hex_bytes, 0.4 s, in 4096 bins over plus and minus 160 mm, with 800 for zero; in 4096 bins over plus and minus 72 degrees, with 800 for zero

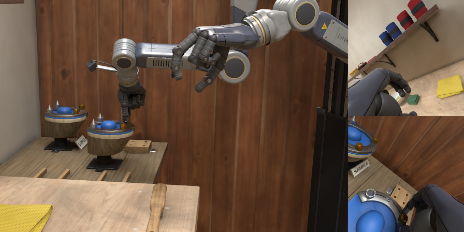R -138 356 1480, 0 100 0, 8 0 100, 9, tips 16 31 124, 15 64 126, 7 45 63, -10 42 56, -22 42 50. L 31 141 898, -48 87 -13, 82 50 29, 36, tips 15 -21 125, 24 -72 125, 6 -72 125, -10 -40 66, -21 -39 59. Base. Camera 501, 0 23 97, 100 -2 0

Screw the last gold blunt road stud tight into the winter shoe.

7FF7F17FD8017FD312E327FE7F180D80080E7FE8017F384A8027F68347FC7F3828800800800800800800A11800800800800800800800800800800800800800800800800800800
